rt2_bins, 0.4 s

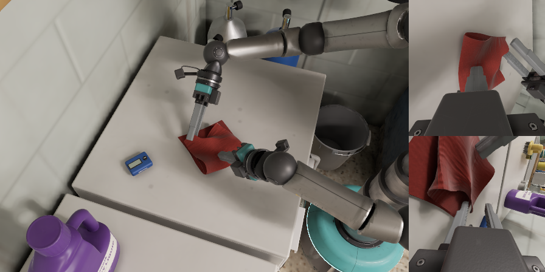R 516 -337 885, 60 58 -56, 41 38 83, 30. L 467 -250 874, 19 -68 -71, 19 -68 71, 0. Camera 710 142 1684, -23 -49 -84, -90 44 -1

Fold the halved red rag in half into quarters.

0 126 126 124 129 130 128 255 128 128 128 128 128 128 255
